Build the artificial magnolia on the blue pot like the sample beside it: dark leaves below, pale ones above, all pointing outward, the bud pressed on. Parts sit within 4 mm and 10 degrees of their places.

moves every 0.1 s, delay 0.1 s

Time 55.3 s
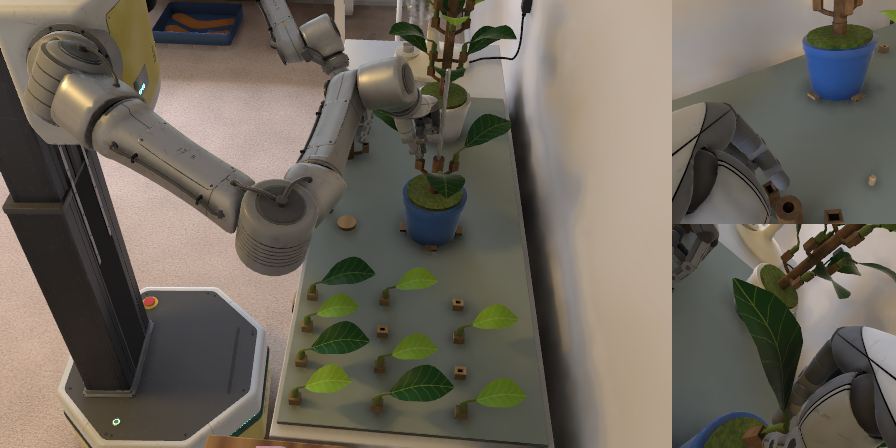C543 R539696510522597491542499591000t517539633i517562635m507548568r488546560e478655414 L506727566483589457407500536023t514476634i516422636m507453580r489457571e440659667

hold
hold
hold
hold
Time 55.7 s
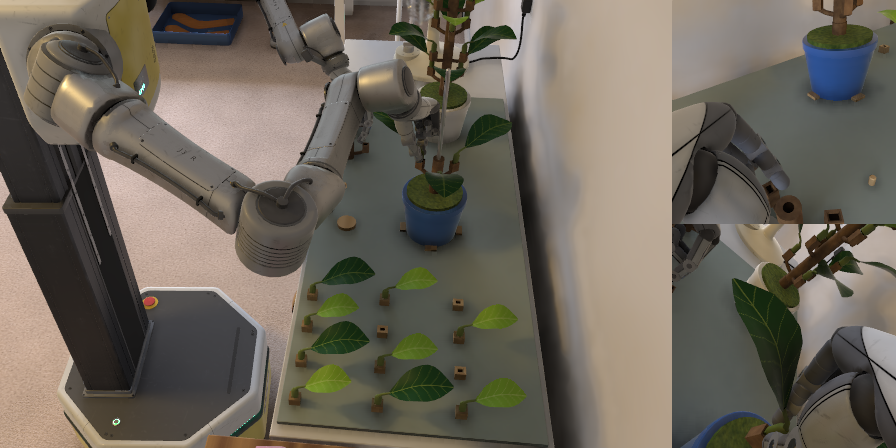C543 R539697510522597491542499591000t517539633i517562635m507548568r488546560e478655414 L506727566483589457407500536023t514476634i516422636m507453580r489457571e440659667

hold
R499499498
hold
hold
hold
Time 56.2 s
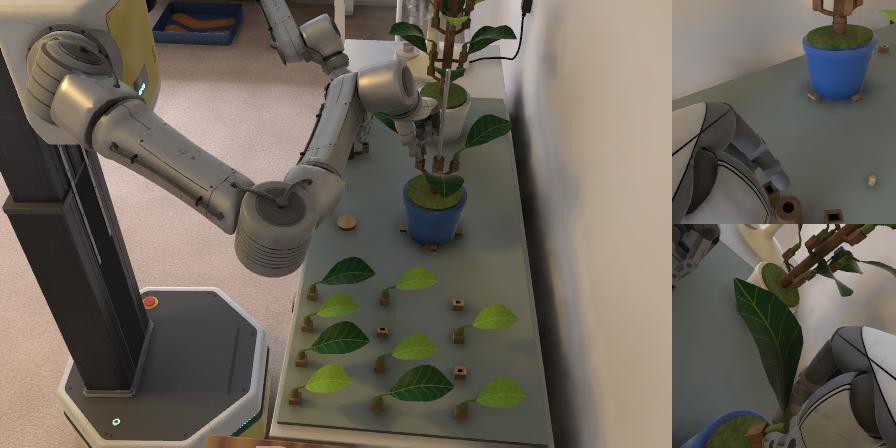C543 R539697510522597491542499591000t517539633i517562635m507548568r488546560e477655413 L506727566483589457407500536023t514476634i516422636m507453580r489457571e440659667

Rt500504499i500497499 L499502500t500497500i500505499
R499500500t500501500i500499500 L499505500t501496501i500507500
Rt500499500i500501500 L499504500i500506500
R499500499 Lt501496500i500505500
Rt500499500i500501500 Lt501495500i500506500
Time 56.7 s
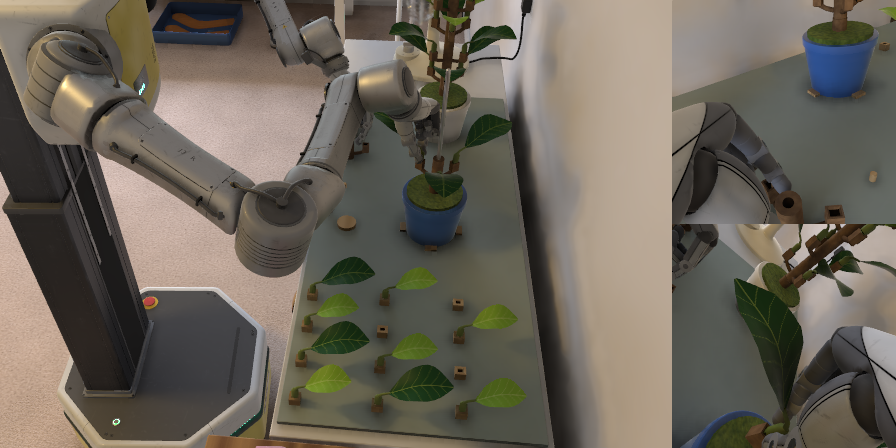C543 R539697510522597491542499591001t517538634i517563635m507548568r488546560e477655414 L506729567483589457407500536016t515473635i516428636m507453580r489457571e440660666

Rt500499500i500501500 Lt501495500i500506500
Rt499495500i499505500m500500501r500500501 Lt501496500i501506500
R499497499t499493500i499507500m500500502r500498505 Lt501495500i501506500
R499489499m500499508r500499506 Lt500497499i500504499
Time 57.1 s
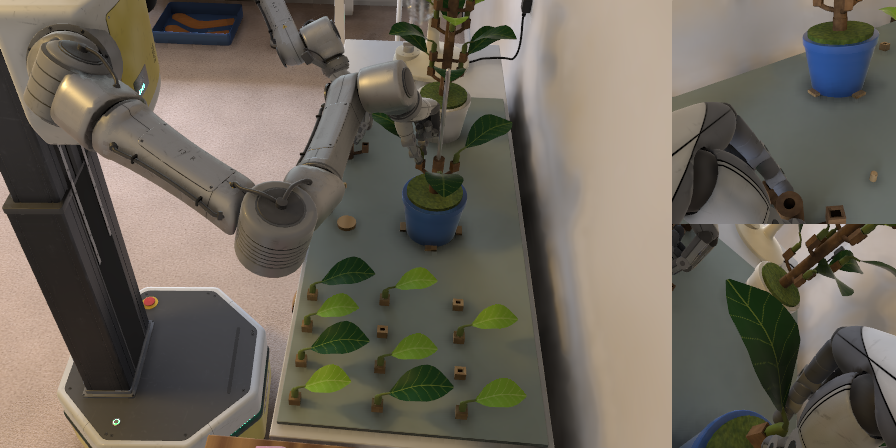C543 R539697510522597491542499591004t516536634i517565635m507548568r488546560e477655413 L506729567483589457407500536009t515468635i517434636m507453580r489457571e440660666

R497479498m500499505r501499506 Lt501493498i501508497m500500498r500500498
R490473493i500501500m499499507r501499505 Lt501488496i502512495m500500496r500500497
R482473484501498501500t500499500i500501500m499500506r500499504 Lt501487496i502511496r500500497
R472483466501494502500r500499503 Lt501487497i502511497m500500497r500500497
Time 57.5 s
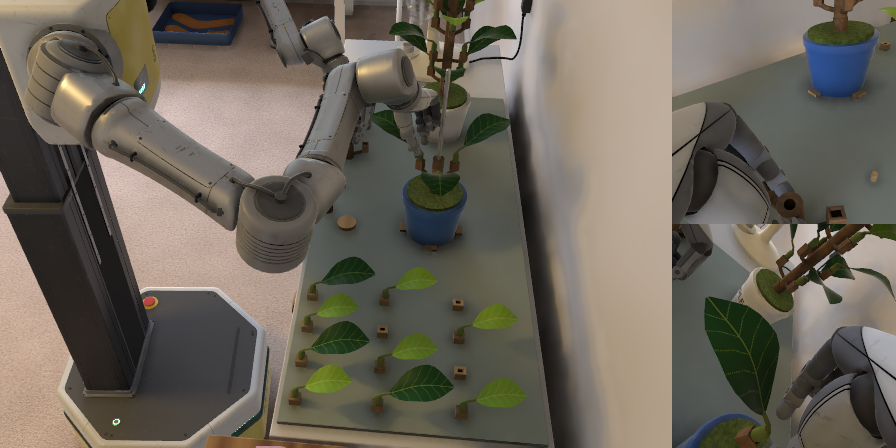C543 R537689508522597491542499591012t515531634i516571635m507547576r489544569e476650409 L506729567483589457407500536007t516467634i517436635m507453577r489457569e440660666

R464494451502489504500t500499501 L499499499501499500500t501487497m500500497r500500497
R461505441502486505500e454478448 Lt501488497m500500497r500500497
R463512438502485506500m500500501 L499498498t501488497i502512496m500500497r500500497
R465518438501484506500 L499491499t501488497m500500497r500499497
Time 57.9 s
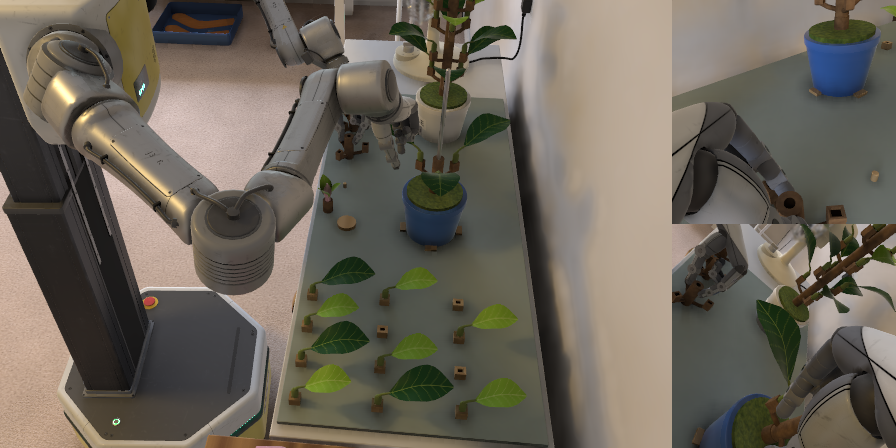C543 R523688488518598496528498596014t515529634i516572635m506547579r489543571e459641389 L506729566484589457406500535007t516467634i517435636m507452573r489457565e440660666

R467522439501484506500 L499482500
R468524440501484506500 L501468498t501488497i501512496m500500497r500499498
R468525441500485506500 L503456493e513469502
R468527442500486506500 L510446482t501488496m500499497r500499498
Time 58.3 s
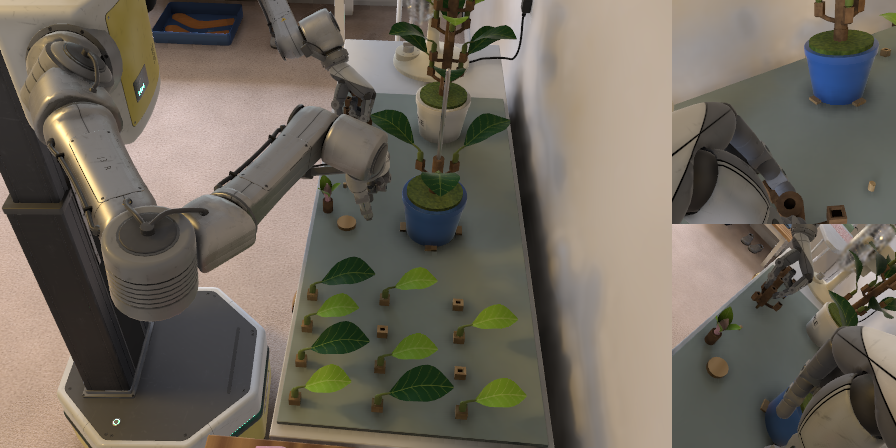C543 R509697464512599501506498600014t515529635i516572635m507547580r489543571e440635377 L506719566484589457406500535007t516467634i517436636m507452570r489455562e442652668

R468529442500487506500 L516443472499500501500
R468531443499488506500 L521442466
R467533445499489507500 L522441465499501500500t501488497r499499499
R467535447499491507500 L522441465500503500500
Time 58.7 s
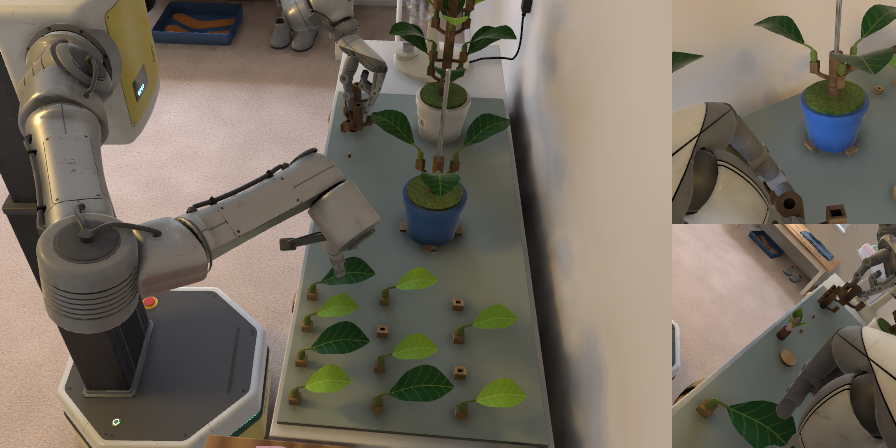C543 R496709441504600503488498599014t515529635i516572635m507547580r489543571e428633373 L514696554483588456406499535007t516467634i517436636m507451568r489455561e456642662

R468536451498492506500 L522441466500504500500
R475537462498494504500e493507498 L524440466500505500500e536464471
R483537476499497503500 L525441466500506500500
R491533489499499502500 L527442466500508499500
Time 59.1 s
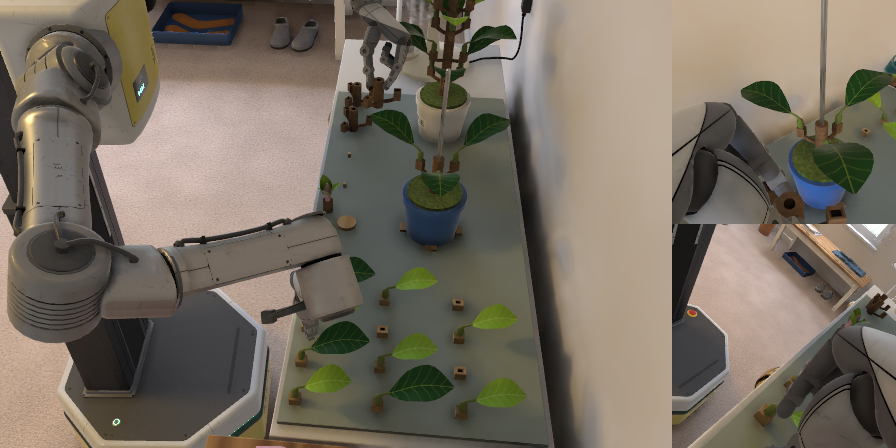C543 R485722424497600502479498598014t515529635i516572635m507547580r489543571e423634371 L522675542480588457408499540008t516467634i517436636m507451568r488454560e467632654

R496528497 L528443466500511499500
R499515500 L529444465500513499500
R499505501 L528445463500515499500
L527448460500516499500
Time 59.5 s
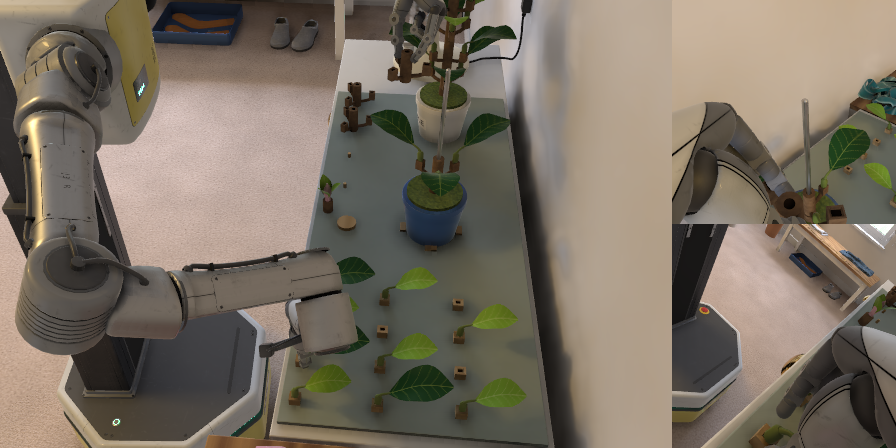C543 R483734421495600501478498598014t515529635i516572635m507547580r489543571e424640372 L535649525474589462417499555008t516467634i517436636m507451568r488454560e484616633

L526451457500517499500
L522462460500516499500
L517475467500514499500
L510493480499509499500
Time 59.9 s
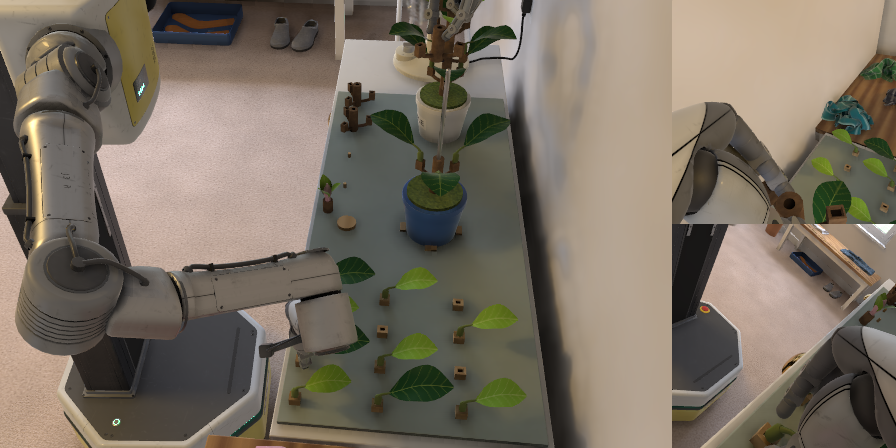C543 R483734421495600501478498598014t515529635i516572635m507547580r489543571e424640372 L545632508465589470432499574008t516467634i517436636m507451568r488454560e494610608

L504507491
L500509499
L499504502500500500500
hold
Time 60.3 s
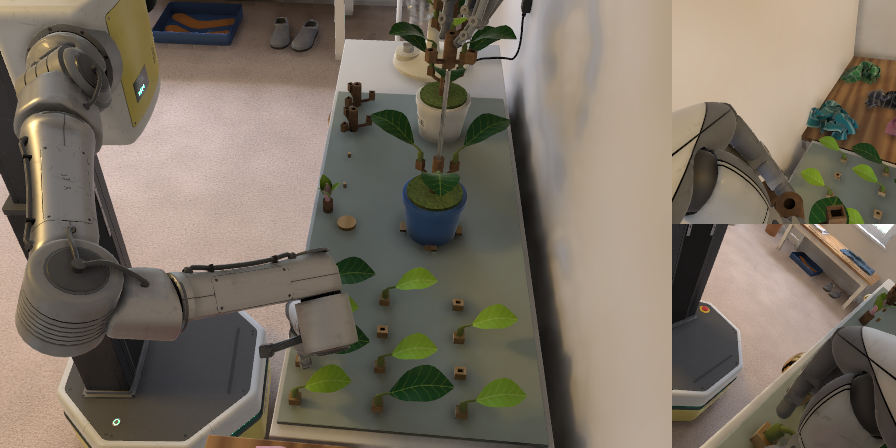C543 R483734421495600501478498598014t515529635i516572635m507547580r489543571e424640372 L547633504464589471437500577008t516467634i517436636m507451568r488454560e495612604

hold
hold
hold
R499498502 L498499503
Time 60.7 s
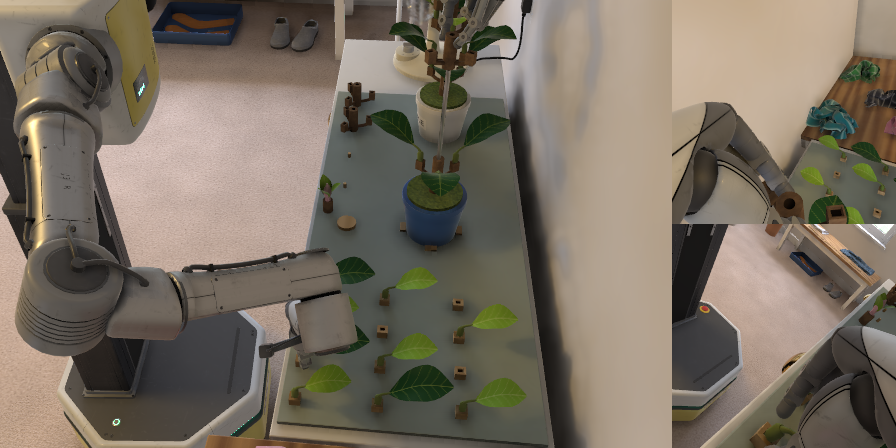C543 R483734421495600501478498598014t515529635i516572635m507547580r489543571e424640372 L547633503464589471437499577008t516467634i517436636m507451568r488454560e495612604

R499498503 L498499504
hold
hold
hold
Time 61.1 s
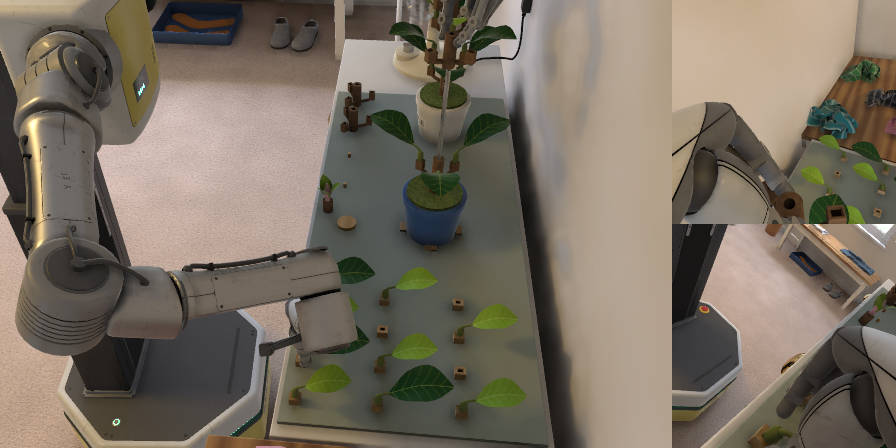C543 R483734422496600501478498598014t515529635i516572635m507547580r489543571e424640372 L547633504464589471437499577008t516467634i517436636m507451568r488454560e495612605

L499500501500501499500
L499501501500502499500
L499505501
L499509501
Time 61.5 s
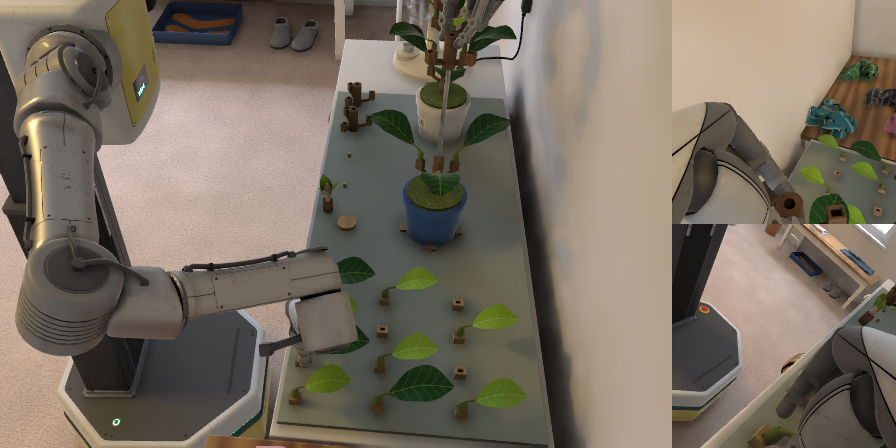C543 R483734422495600501478498598014t515529635i516572635m507547580r489543571e424640372 L547634504464589472438500578008t516467634i517436636m507451568r488454560e495612604

L499519501e501509500
L499529501e501514502
L498541502e501523505
L499549502499500500500e501529505
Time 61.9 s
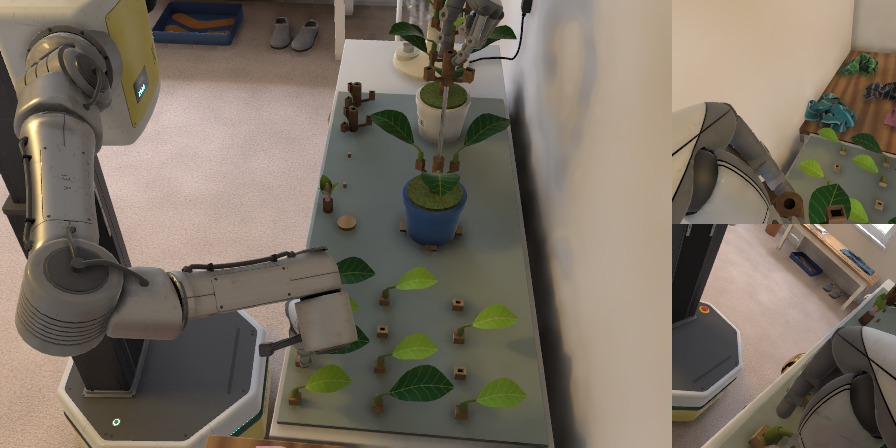C543 R483734422496600501478498598014t515529635i516572635m507547580r489543571e424640372 L548646504464589472438500579008t516467634i517436636m507451568r488454560e495618606

L499553502
L499554501
L498553501
L498551501
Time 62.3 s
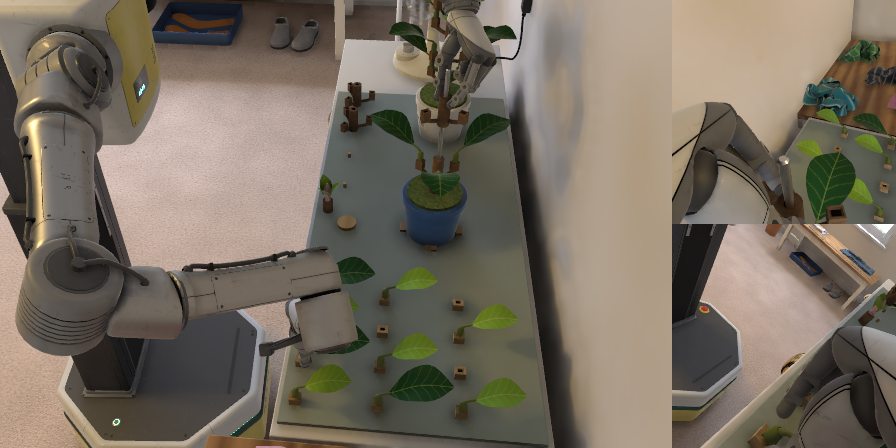C543 R483734422496600501478498598014t515529635i516572635m507547580r489543571e424640372 L548669504464589472438500579008t516467634i517436636m507451568r488454560e495631608

L498540501e499522498
L498529501
R499499501 L499514502
hold
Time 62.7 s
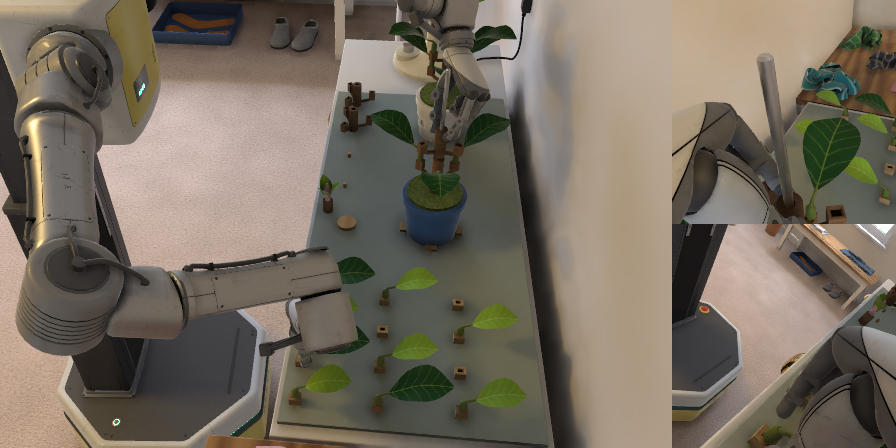C543 R483734422496600501478498598014t515529635i516572635m507547580r489543571e424640372 L547682504464589471438500579008t516467634i517436636m507451568r488454560e495639608

hold
hold
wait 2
R499501501t501504500i500497500 L499499501t501494498i501506498
R499503501499499499500t501506500i500496500 L499500501t500499500i500501500
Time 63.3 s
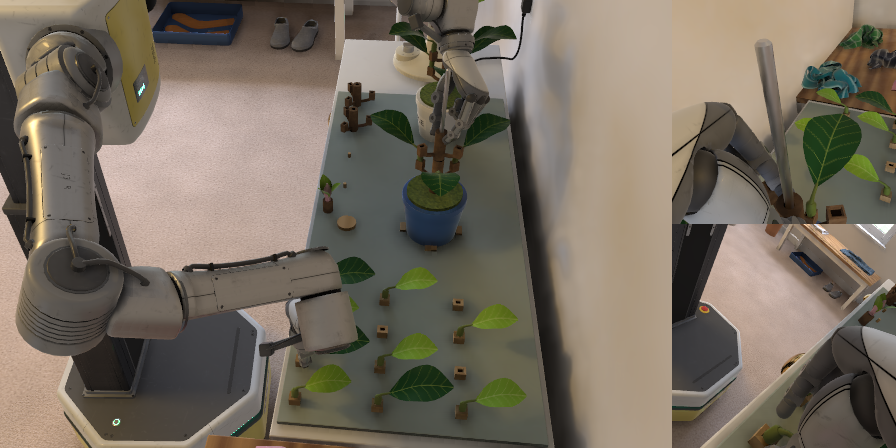C543 R483734422496600501478498598014t515530635i516572635m507547580r489543571e424640372 L548682504464589471438500579008t516467634i517436636m507451568r488454560e495638608

Rt501506500i500496500 Lt500501500i500499500
R499500501t501505500i500495500
Rt501505500i500495500 Lt500501500i500499500
Rt501505500i500495500 Li500499500
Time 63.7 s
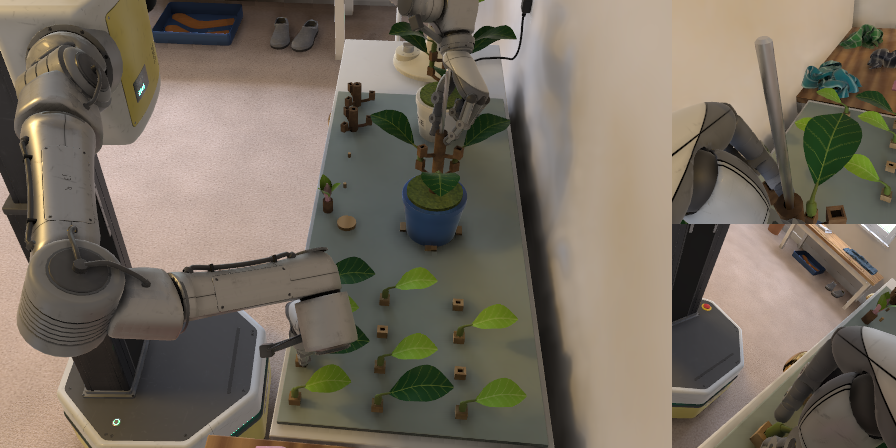C543 R483735422496600500477499597004t516537635i517567636m507547580r489543571e424641372 L548682504464589471438500579010t515469634i517434636m507451568r488454560e495639608

Rt501505500i501495500 Lt499505500i499495500m500500501r500500501
Rt500501500i500498500 L499497502t499507500i500491500m500500502r500502505
Rt501505498i501495498m500500499 L501490504t499508500i500490500m500502507r501503507
Rt501510497i501491497m500500497r500500497 L504482508t499504500m500501505r501502507
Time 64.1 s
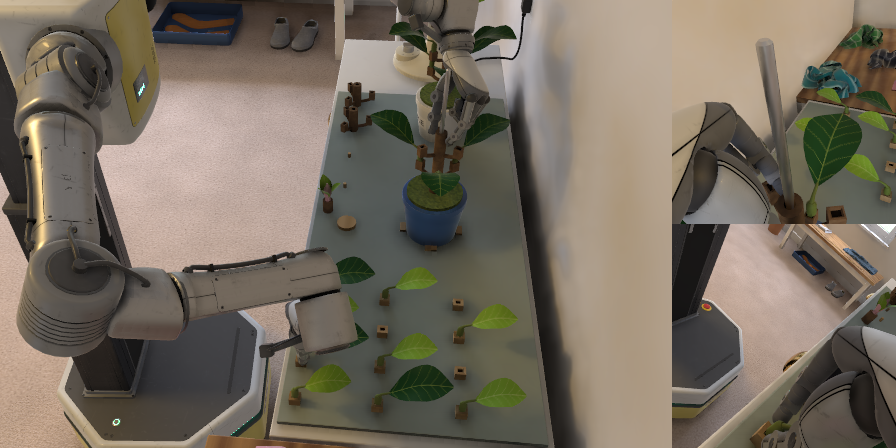C543 R483735422496600500477499597000t517539635i517564636m507547580r489543571e424641372 L548681505464589471438500579021t514476634i517425636m507452571r489456564e495638608

Rt501511496m500500496 L501475516501495498500t500501500m499501508r500501506
Rt501511496i501491497r500500497 L494472525502490497500m499500506r500500504
Rt501510497m500500497r500500497 L480473539503486497500
R498498502t501509497m500500497r500500497 L468479549503484497500m500500502r500500501e474478558
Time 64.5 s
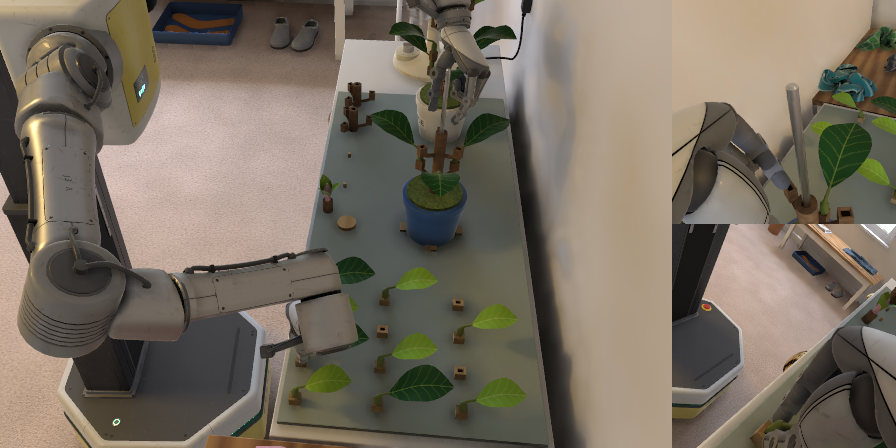C543 R483735421496600500477499597000t517540634i517563635m507547576r489543568e424641372 L548672512469590470431501572023t514477634i517422636m506453579r489457570e493633615

R498492502t501509497m500500497r500500497 L458491553501487499500e467484561
R499483501t501510497m500500497r500501497 L453502551500492501500m500500501e464496556
R501470501e500494500 L452512548498497503500e462503551
R503461503500501500500t501510497m500500497r500501497e498479498 L451519545497501504500
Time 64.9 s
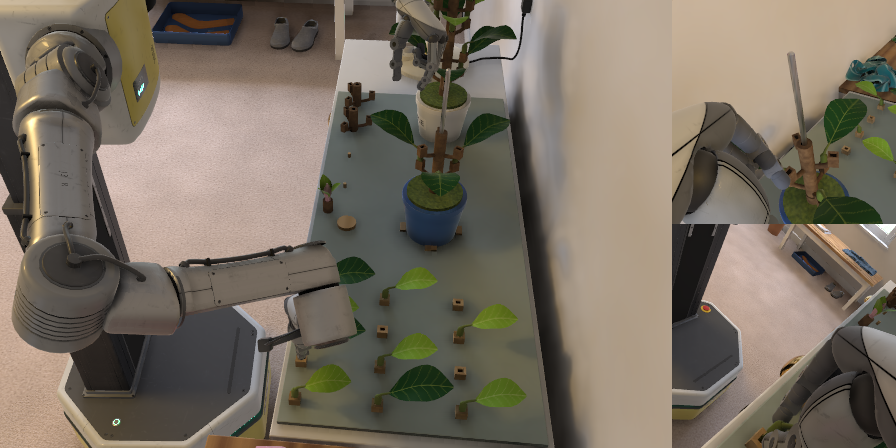C543 R484728422496600500477499597000t517540634i517563635m507548572r489544563e423638372 L529670535476591466420501560023t514477634i517422636m507453580r489457571e476627645

R510459512500502500500 L452524544496504504500
R521460522500504500500t501509497m500500497r500501498 L453527544496505504500
R530463533500505501500 L459533546496505504500
R537463538500507501500t501509497m500501498r500502499 L466537548497505504500
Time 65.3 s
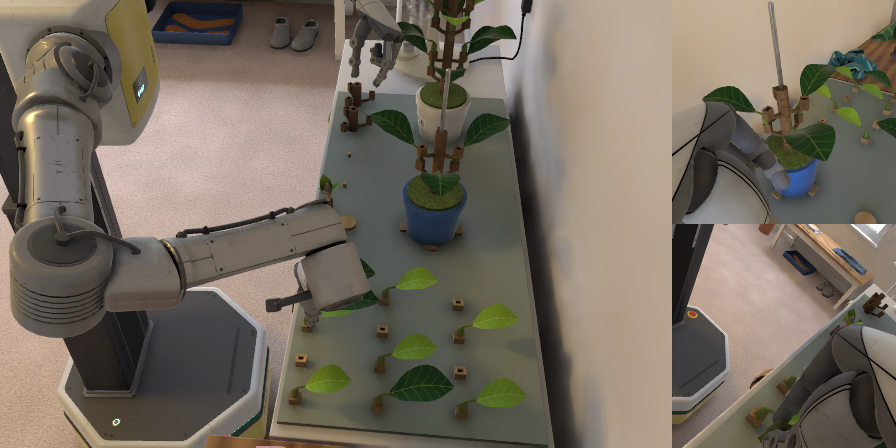C543 R491712430496600500482499598000t517540634i517563635m507548569r489545561e427632373 L510681552470588463423501564023t514477634i517422636m507453580r489457571e457629662

R540463541500507500500 L475540550498504503500
R541462542500507500500 L483541551499503502500
R541462541500507500500e539502517 L493543552500502500500
R540463542500508499500e540499520 L501544551502501499500
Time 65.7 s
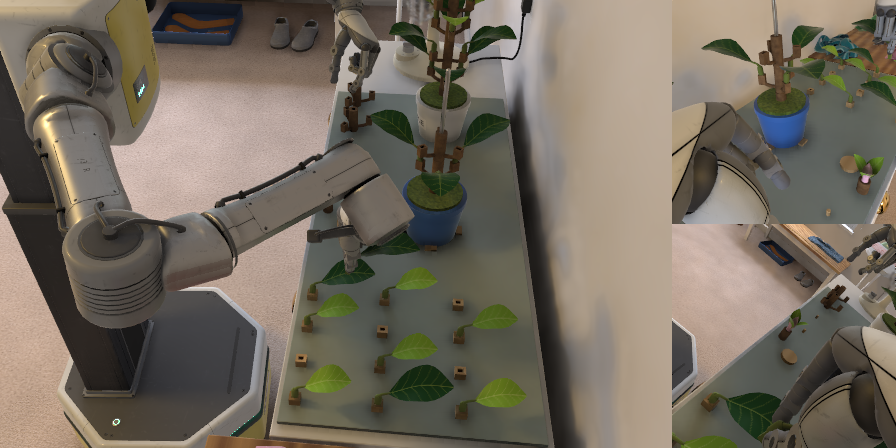C543 R506699445495600500491499600000t517541634i517563635m507549568r489547560e438634376 L502696570467586462425501567023t514477634i517422636m507453580r489457571e444629669

R541464541500508499500e541498523 L509543549503500499500
R541465541501507499500e541499526 L514542545503499499500
R542466541500507499500e543497530 L513541534503499498500
R542468542500508499500e542495533 L508540521502499498500e504522497
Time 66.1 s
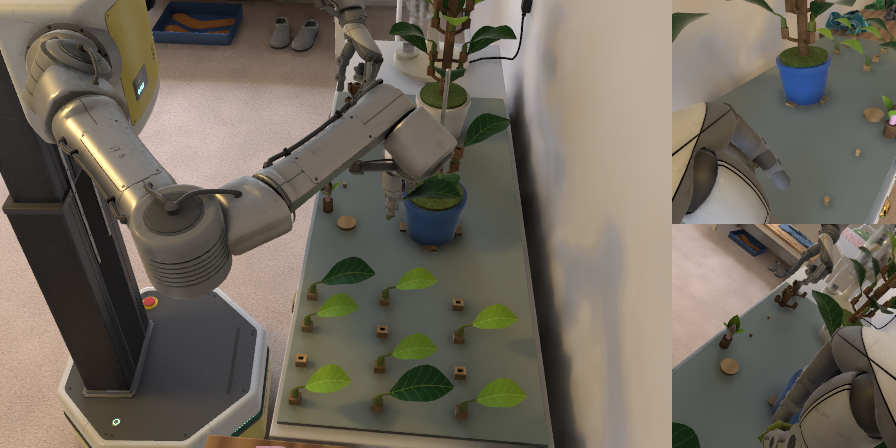C543 R524684462495600501501499600000t517541634i517563635m507549568r489547560e455633386 L507713590468588464425500566023t514477634i517422636m507453580r489457571e439634672

R543472542500509499500e542496537 L503535510e506520496
R545473542500510499500e540493540 L501523503
R543483545500511498500e538497543 L498515500
R540489549500511497500t500509497m500500499e534497543 L499504499
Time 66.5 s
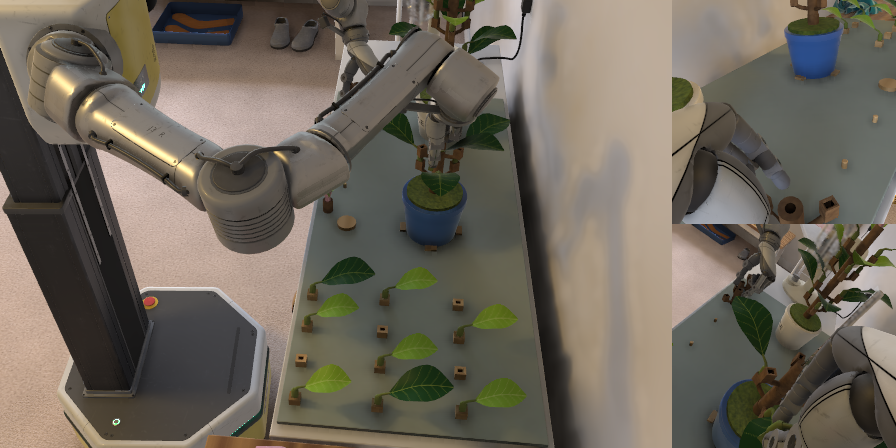C543 R542673479495600500514500599000t517541634i517563635m507549568r489547560e472631401 L509727594469588464425500566023t514477634i517422636m507453580r489457571e440641671

R530497547500510496500t500509497
R519504539499509496500t500508497
R508512524500506496500t500508497
R502517510t500508498
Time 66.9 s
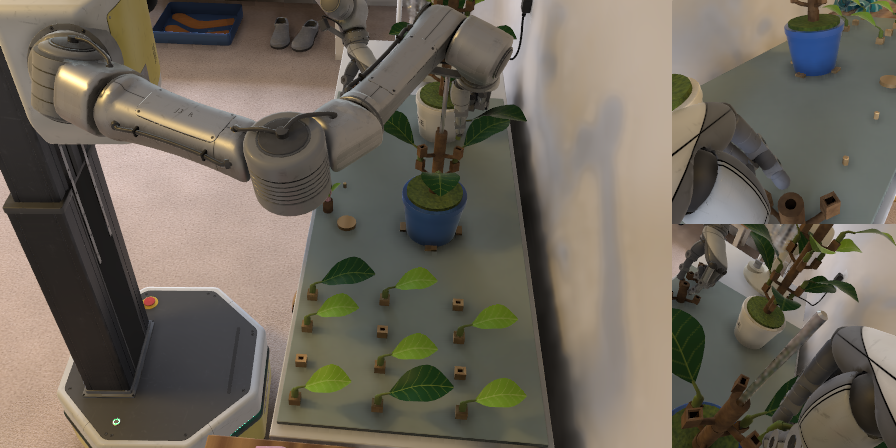C543 R554672498498600500528501596000t517541634i517563635m507549568r489547560e483630416 L509727594470589465425500566023t514477634i517422636m507453580r489457571e440642670

R499514500t500509498
R499506498500500499500
hold
hold
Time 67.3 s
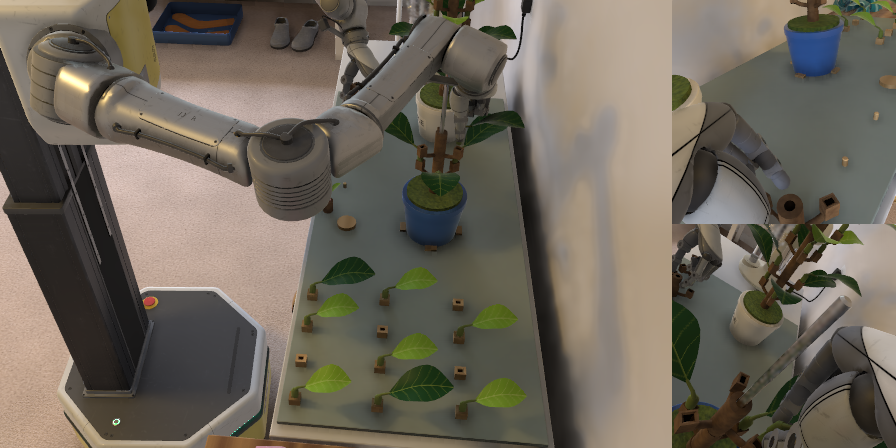C543 R555677499500600500529500596000t517541634i517563635m507549567r489547560e484632417 L509727594470589465425500566023t514477634i517422636m507453580r489457571e440642670

hold
R499499499t500509497
L499499498
L499499497
Rt500509497
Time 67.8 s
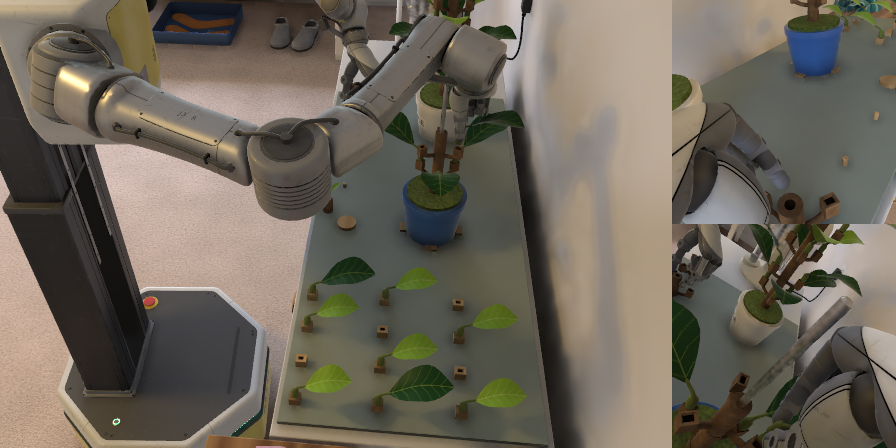C543 R555677499500600500529500596000t517541634i517563635m507549567r489547560e484632417 L509727594470589465424500566023t514477634i517422636m507453580r489457571e440642670

Rt500509497
Rt500509497
Rt500509497
Rt500508497
R499501497t500508497
R499503495501500500500t500509497
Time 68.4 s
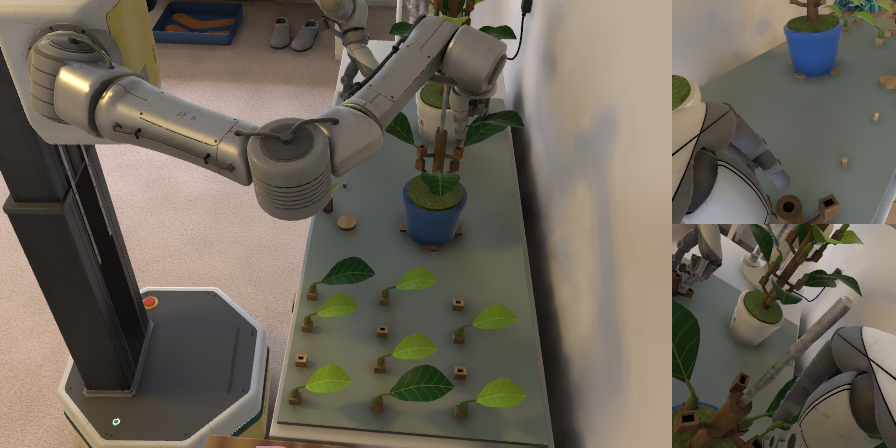C543 R555677499500600500528500596000t517541634i517563635m507549567r489547560e484632417 L509727594470589465425500566023t514477634i517422636m507453580r489457571e440642670

R499505496t500509497
R499505498t500509497
R499504499t500509497
R499504499t500509497
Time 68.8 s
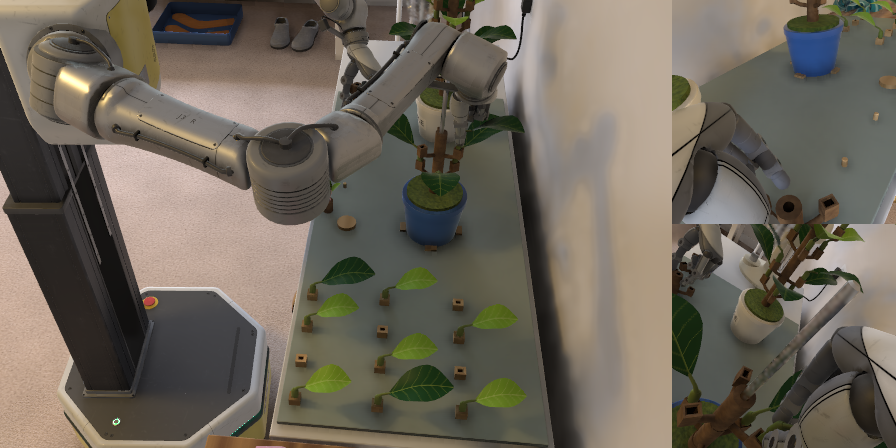C543 R555679498500600501528499596000t517541634i517563635m507549567r489547560e483634416 L509727594470589465424500566023t514477634i517422636m507453580r489457571e440642670

R499504499t500509497
R498504499t500508497
R498504499t500508497
R498504499t500509498
